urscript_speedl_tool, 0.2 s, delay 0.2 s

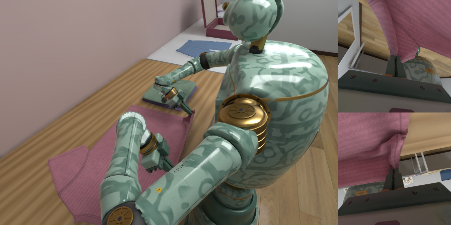R 118 634 840, 72 64 -28, 36 1 93, 4. L 17 545 406, 57 82 -6, 11 -1 99, 4. Base. Camera 725, 1 61 80, 100 -2 0

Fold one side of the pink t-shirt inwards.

speedl(in_tool([0.005, -0.005, -0.002, -0.01, -0.06, 0.02]), a=5) # right
rq_move(254) # right
speedl(in_tool([0.046, 0.006, -0.022, 0.02, -0.10, -0.01]), a=5) # left
rq_move(254) # left
set_base([0.000, 0.000, 0.00])
